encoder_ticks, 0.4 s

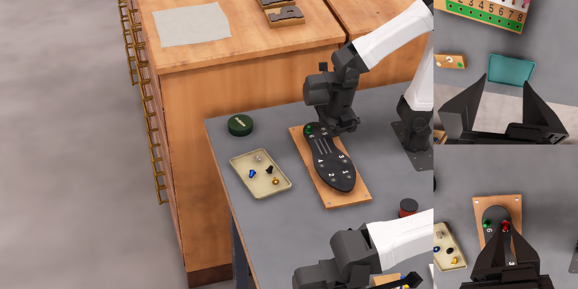R joints 1 -13 133 57 103 -101, 285 -377 842, 6 -22 -97, -98 -20 -1, 17. L joints 0 24 78 77 88 2, 396 295 889, 1 -4 -100, -4 100 -4, 75. Camera 725 1032 2048, -8 -75 -66, -99 16 -6
2060,1900,3562,2692,3220,902,17,2043,2320,2940,2929,3046,2069,75

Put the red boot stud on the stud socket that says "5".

2064,1909,3572,2677,3228,903,14,2043,2320,2940,2929,3046,2069,75
